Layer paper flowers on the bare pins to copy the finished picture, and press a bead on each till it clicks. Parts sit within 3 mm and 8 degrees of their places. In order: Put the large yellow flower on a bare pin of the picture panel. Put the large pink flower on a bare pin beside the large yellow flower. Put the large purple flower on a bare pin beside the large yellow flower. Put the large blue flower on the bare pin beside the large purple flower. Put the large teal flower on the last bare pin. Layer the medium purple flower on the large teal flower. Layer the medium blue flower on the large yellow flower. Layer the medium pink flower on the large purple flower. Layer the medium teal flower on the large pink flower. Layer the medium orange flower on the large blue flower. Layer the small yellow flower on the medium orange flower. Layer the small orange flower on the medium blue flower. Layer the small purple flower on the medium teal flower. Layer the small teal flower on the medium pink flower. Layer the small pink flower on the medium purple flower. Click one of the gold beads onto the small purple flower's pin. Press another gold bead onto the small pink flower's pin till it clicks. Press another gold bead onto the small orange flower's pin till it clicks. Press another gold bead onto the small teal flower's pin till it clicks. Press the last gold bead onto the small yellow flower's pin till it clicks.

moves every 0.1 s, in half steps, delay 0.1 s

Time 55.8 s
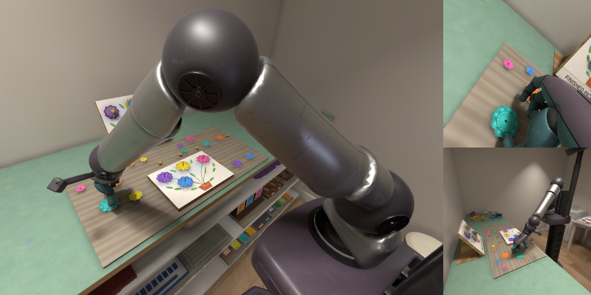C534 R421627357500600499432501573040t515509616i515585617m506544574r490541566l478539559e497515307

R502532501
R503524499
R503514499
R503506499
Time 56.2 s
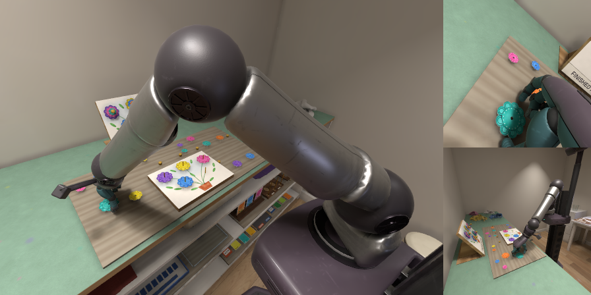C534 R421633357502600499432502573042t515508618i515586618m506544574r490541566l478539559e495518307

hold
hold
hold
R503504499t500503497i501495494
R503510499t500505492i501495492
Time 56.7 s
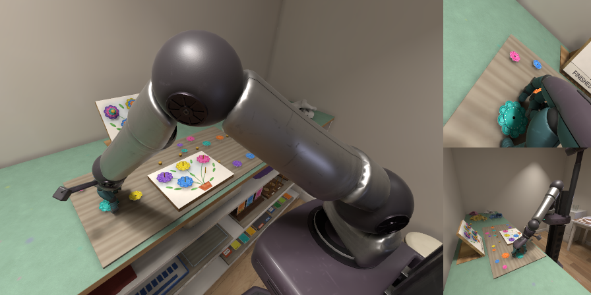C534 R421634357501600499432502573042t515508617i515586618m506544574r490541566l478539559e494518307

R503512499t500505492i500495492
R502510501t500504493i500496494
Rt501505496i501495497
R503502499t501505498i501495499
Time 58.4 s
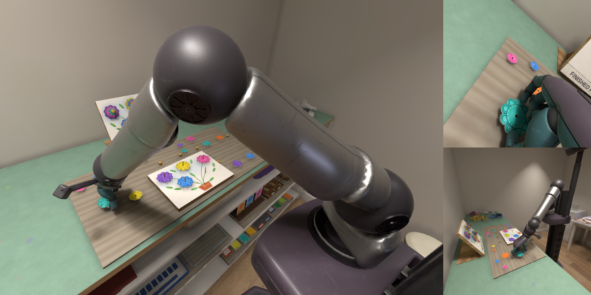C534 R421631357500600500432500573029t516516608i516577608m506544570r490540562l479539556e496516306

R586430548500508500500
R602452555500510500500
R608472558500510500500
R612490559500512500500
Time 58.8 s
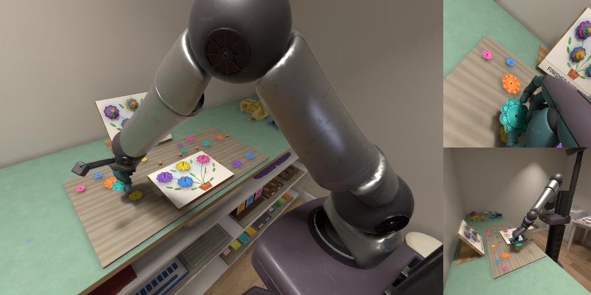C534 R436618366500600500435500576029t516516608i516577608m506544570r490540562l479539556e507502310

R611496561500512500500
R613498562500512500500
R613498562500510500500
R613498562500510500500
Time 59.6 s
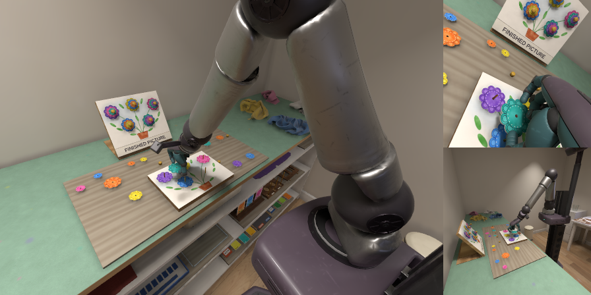C534 R474618387500600500446500584029t516516608i516577608m506544570r490540562l479539556e518494322

R604498556501510498500
R585502546500508500500
R560506533500506500500
R534510517
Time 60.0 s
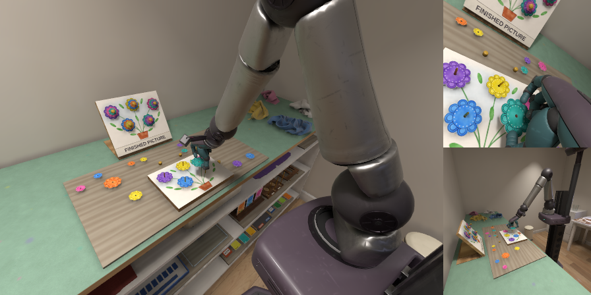C534 R491618397500600500451500587029t516516608i516577608m506544570r490540562l479539556e523492331

R517510507e490508509
R508510501e488508503
Re489508500
R503504499t499504499m500500499l500501499
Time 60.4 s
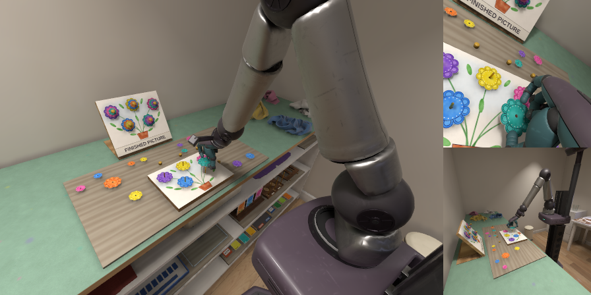C534 R494619398500600500452500588029t516516608i516577608m506544570r490540562l479539556e522492332

hold
hold
hold
R503508499
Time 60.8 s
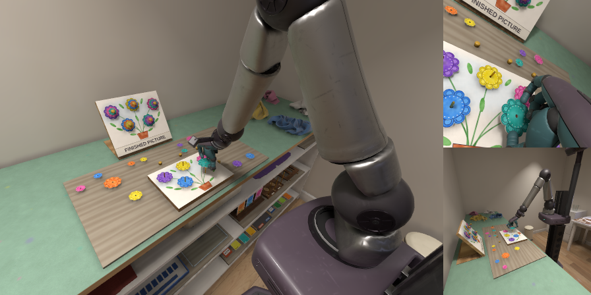C534 R494620398500600500452500588029t515516607i516578608m506544569r490541562l479540555e521493331

R504516500
R504520500
R504516500
R503512499
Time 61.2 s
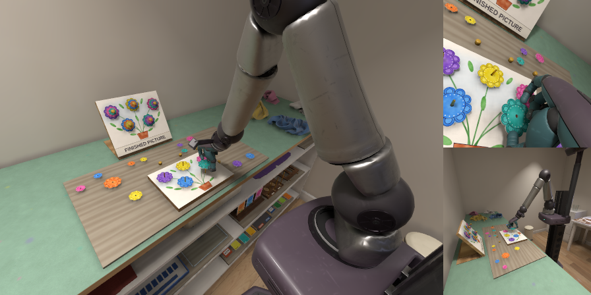C534 R494623398500600500452500588029t515516607i516578608m506544569r490541562l479540555e519495332

R503512499
R503514499
R503516499
R503520499
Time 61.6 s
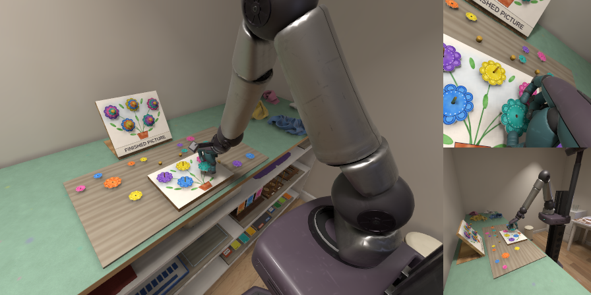C534 R494625398500600500452500588029t515516607i516578608m506544569r490541562l479540555e516497333

R503522499
R503522499
R503520499
R503514499
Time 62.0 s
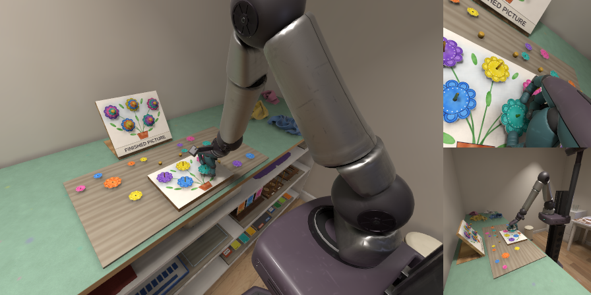C534 R494629398500600500452500588029t515516607i516578608m506544569r490541562l479540555e513500334

R503508499
hold
hold
hold
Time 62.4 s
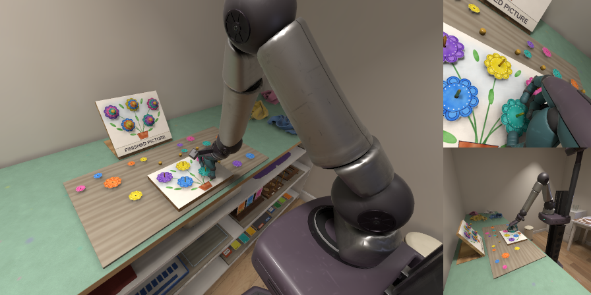C534 R494631398500600500452500588029t515516607i516578608m506544569r490541562l479540555e512501334

R503496499t501503500i500497499
R503492499t500501500i500499500
R503476499t500499501i500501500
R506464502t499497504i499503504
R518462510t499496507i499505507
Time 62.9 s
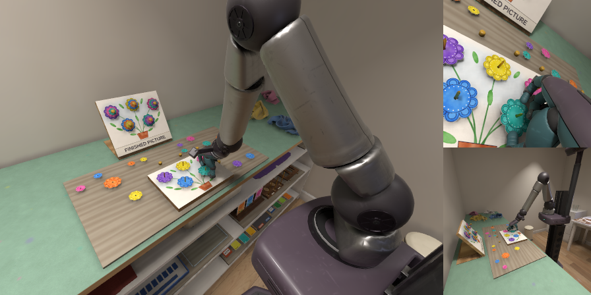C534 R494628398500600500452500588031t515515609i516579609m506544569r490541562l479540555e514499333

R533468519t499497504i499505507m500500502r500500502l500500501
R558482536500502500500t500497503m500500504l500500502
R580490552m500500504e549488558
R597496564m500500503r500500502l500500502e557494570
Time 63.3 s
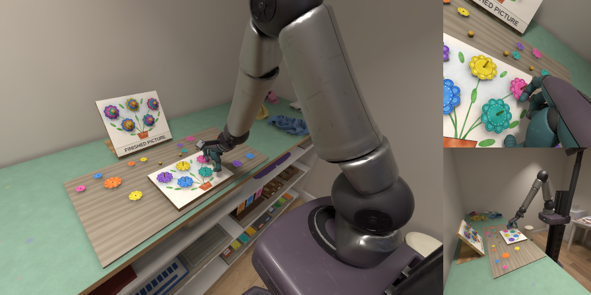C534 R500624402500600500452500588037t514511614i515584616m506543572r490540563l478540557e520495336

R603498569499502502500r500500502e561496575
R604498567m500500501
R599498563499504502500r500500501l500499501
R581502550
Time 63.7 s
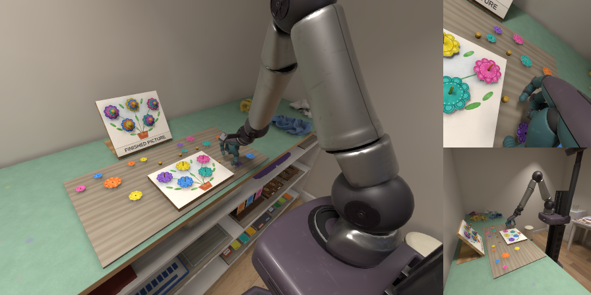C534 R517624414500600500453500588038t515510615i515584616m506543574r490540565l478540558e530494349

R558506536500502500500
R532510521l501500501
R514512508
R504510500
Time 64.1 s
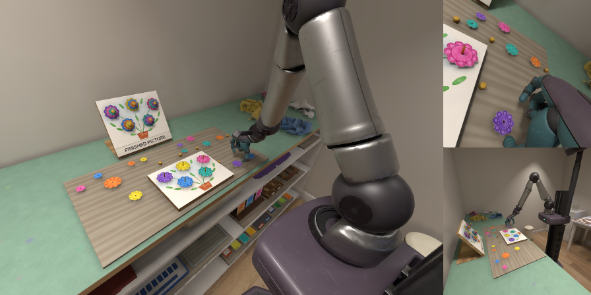C534 R527625420500600500454500589038t515510615i515584616m506543574r490540566l479539559e537495356

R503506499
hold
hold
hold
R501510498t501503496i501495493
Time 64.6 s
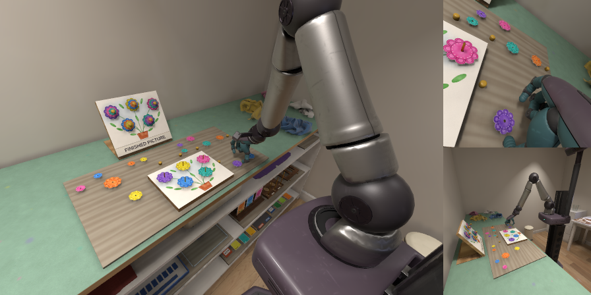C534 R527626420500600500454500589038t515510615i515584616m506543574r490540566l479539560e537496357

R503522499t501505493
R503532499t501504494
R503534499t500503499i500498500l500500499
R501534498t500501498i500500498l500499500
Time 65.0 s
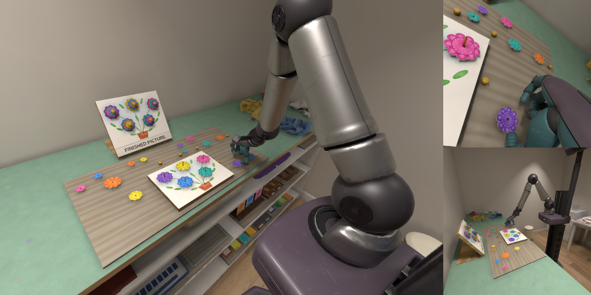C534 R527630420500600500454500589031t516515608i516579609m506543574r490540566l479539560e534499359

R501532498
R501524498
R503516499
Rl500501500
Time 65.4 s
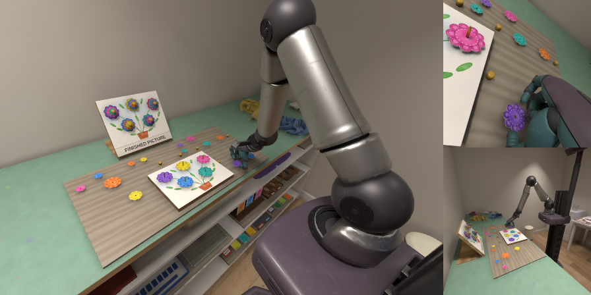C534 R527636420500600500454500589030t516516607i516579607m506543574r490540566l479538560e530504363

hold
hold
Rt501504500i501495501
Rt501505500
Ri500495500
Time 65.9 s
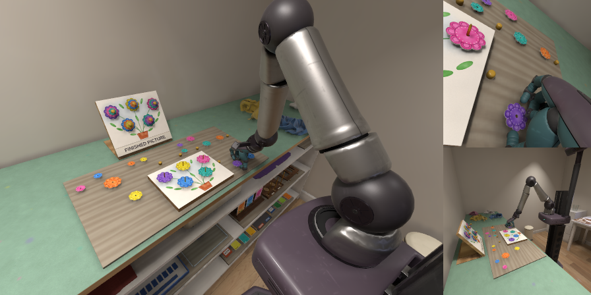C534 R527636420500600500454500589025t516519607i517575608m506543574r490540566l479539560e530505363

Rt500504500i500495500
Ri500495500
Ri500495500
Rt500498499i500499499
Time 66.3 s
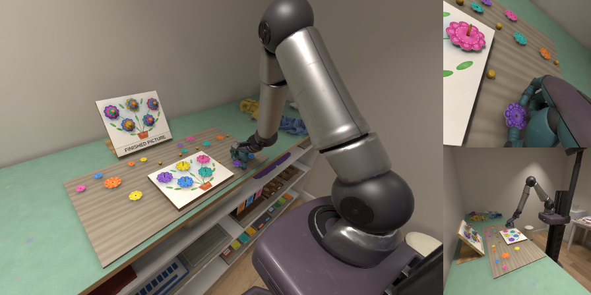C534 R527636420500600500454500589020t516522607i517571608m506543574r490540566l479539560e530505363

Rt500501499i500497499m500500498r500500499l500500498
R501500498i500498499m500500497r500500497
R501496498t501504499i501496499m500500497l500500497
R501490498t501504499m500500497r500500497
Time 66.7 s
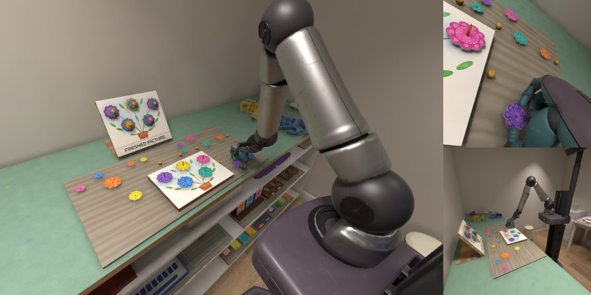C534 R527636420500600500454500589020t517521607i517570608m506544571r490540563l478539558e530504363

R501478498m500500497r500500497l501501498
R499462497t500504499m500500497l501501498
R489442491r499501498l500501498e525454458
R472428479
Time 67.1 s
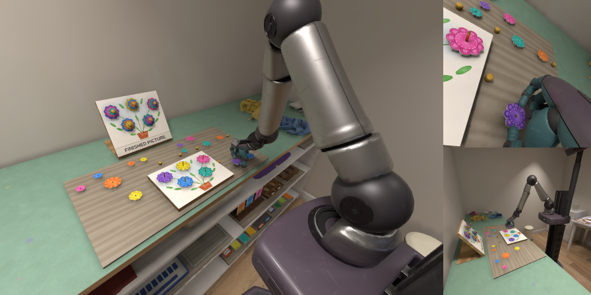C534 R526631420500600500454500589020t517522607i517570608m506544568r490541560l479541555e533500359

R445424461
R423430447
R407452438
R401474433
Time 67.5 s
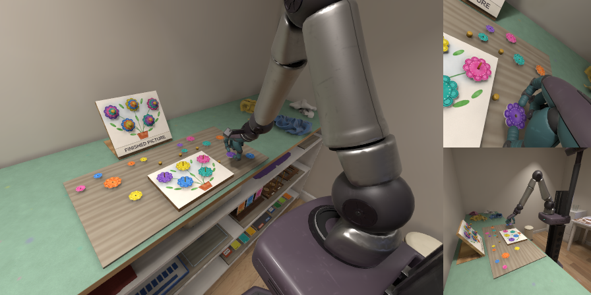C534 R517620413500600500454500589020t517522607i517570608m506544568r490541560l478541554e535492349

R401490433
R406496435
R425500448
R447504462
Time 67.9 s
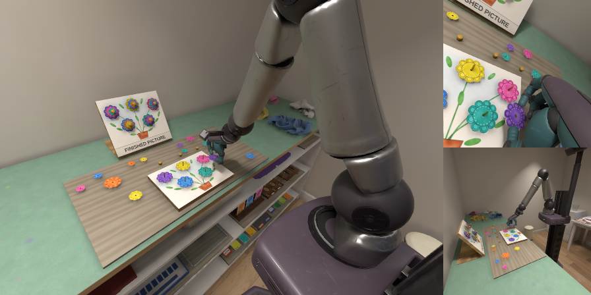C534 R500618402500600500454500589020t517522607i517570608m506544568r490541560l478541554e528491336

R472510479
R489512491
R499510497
R503506499
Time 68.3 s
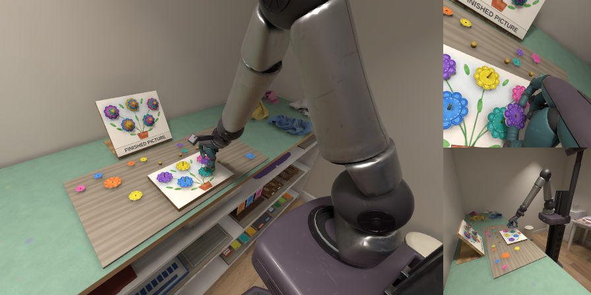C534 R494620398500600500454500589020t517522607i517570608m506544568r490541560l478541554e521493331

R503502499
hold
hold
R503512499
R504522500
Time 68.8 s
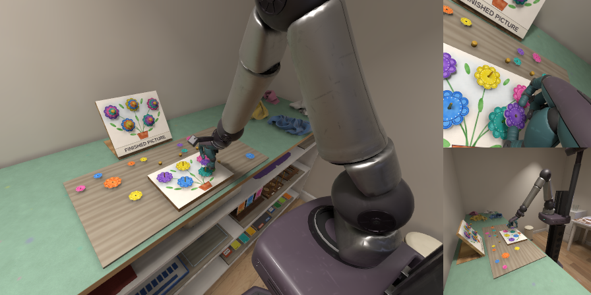C534 R494620398500600500454500589020t517522607i517570608m506544568r490541560l478541554e521493331

R504524500
R503518499
R503512499
R503512499
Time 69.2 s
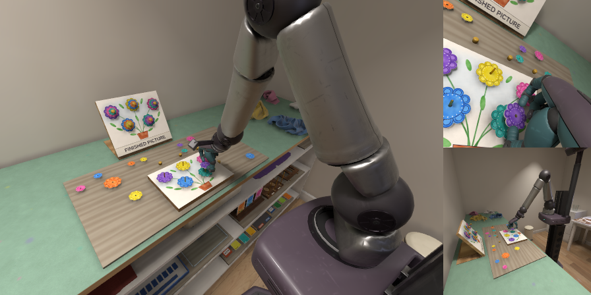C534 R494624398500600500454500589020t517522607i517570608m506544568r490541560l478541554e517496332

R503514499
R503518499500502500500e475520498
R503520499
R503520499
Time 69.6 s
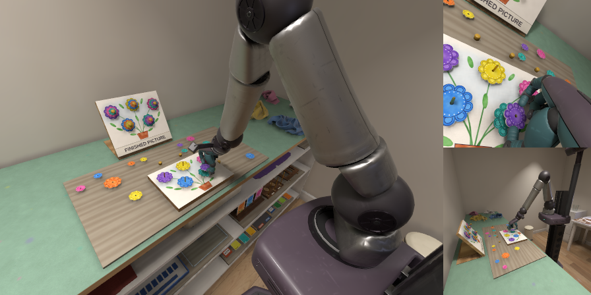C534 R494627398500600500455500589020t517522607i517570608m506544568r490541560l478541554e513499332

R503516499
hold
R503504499
R503500499
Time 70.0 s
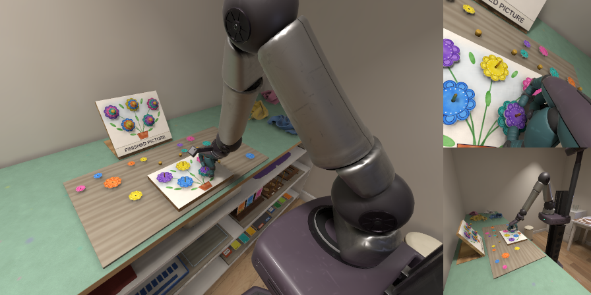C534 R494629398500600500455500589020t517522607i517570608m506544568r490541560l478541554e511501332

hold
hold
R503496499t499502499i500497499
R503492499t501500500i500499500
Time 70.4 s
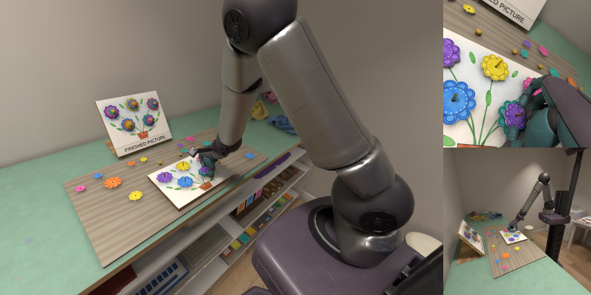C534 R494630398500600500455500589020t517522607i517570608m506544568r490541560l478541554e511501332

R503482499t500498500i500502500
R506472502t498495500i500505500
R517468512t498493501i499508500m500500502r500500502l500499501
R532474522500502500500t499496500m500500504l501499503
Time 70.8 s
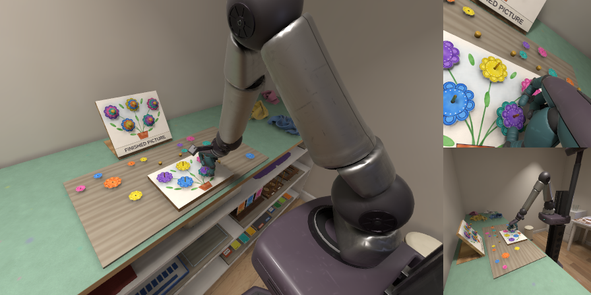C534 R494627398500600500455500589023t517520607i517572608m506544568r490541560l478541554e513499332

R556484542500504500500i499503499m500500505r500501503l501499504
R576492557500508500500m500500504r500500502l501499503
R592496568500508500500r500500502l500500502
R599498574500510500500m500500502r500500502l500500501e551498572
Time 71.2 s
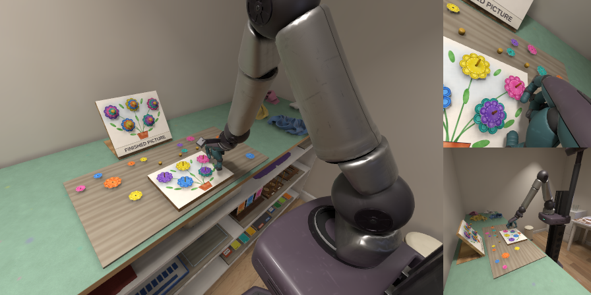C534 R504624406500600500457500591030t516516607i516578607m506543573r490541563l479539558e522495341

R603500575500510500500m500500501r500500502l500500501e556502572
R603500575500510500500e559504569
R603498575499510502500r500499501e564504569
R603498575500510500500e569506567
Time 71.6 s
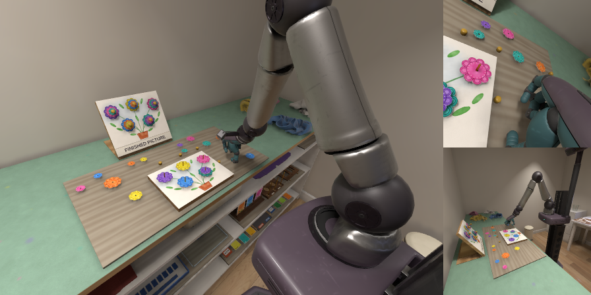C534 R521624419500600500463500593030t516516607i516578607m506543574r490541565l478539559e533496353

R601498574502508501500e570508561
R594500569502508501500e568510554
R576500557e555512544
R554504541500506500500
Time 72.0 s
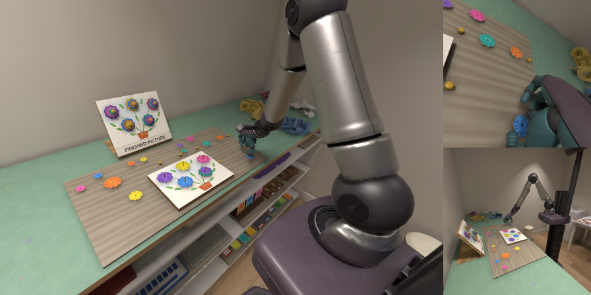C534 R538624432500600500468500595030t516516607i516578607m506543574r490540566l478539559e544497363

R530508522
R514512508
R504510502
hold
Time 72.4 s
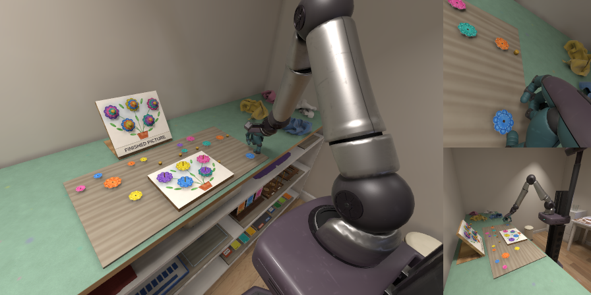C534 R543626436500600500469500595030t516516607i516578607m506543574r490540566l478539559e546499366

hold
R501500498
hold
hold
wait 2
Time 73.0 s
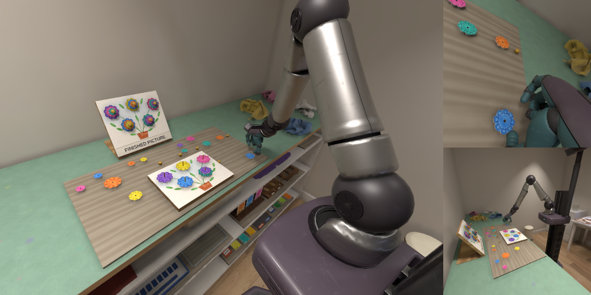C534 R543626436500600500469500595030t516516607i516578607m506543574r490540566l478539559e545499366

hold
R502498496
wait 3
R500512500
R500522500
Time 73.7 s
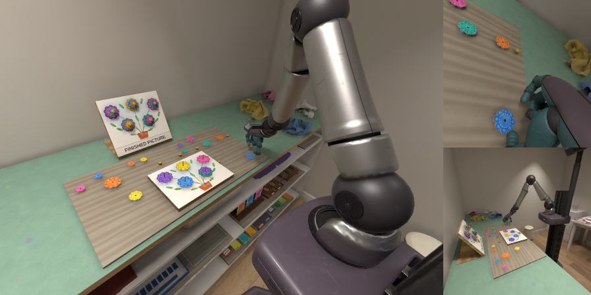C534 R543627436500600500469500595030t516516607i516578607m506543574r490540566l478539559e545500366

R500532500
R501532498
R503534499
R502532496
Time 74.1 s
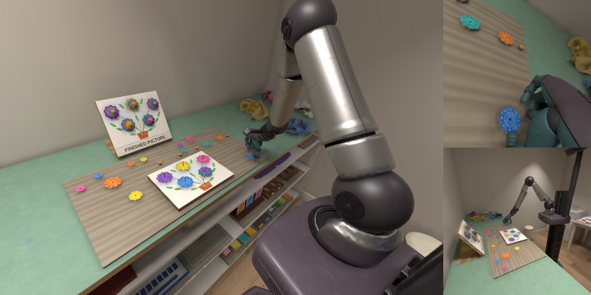C534 R543632436500600500469500595030t516516607i516578607m506543574r490540566l478539559e542503369

R501524498
R501516498
hold
hold
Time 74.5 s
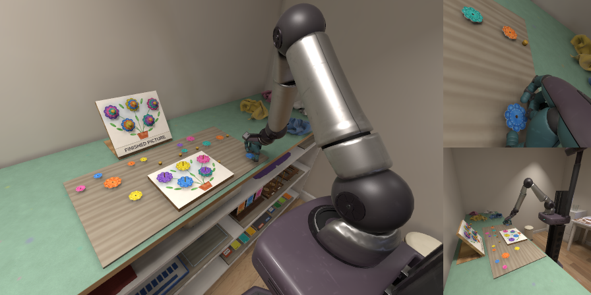C534 R543636436500600500469500595030t516516607i516578607m506543574r490540566l478539559e539507371

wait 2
Rt501505499i501495500
hold
Rt500505500
Rt500503500i500495500
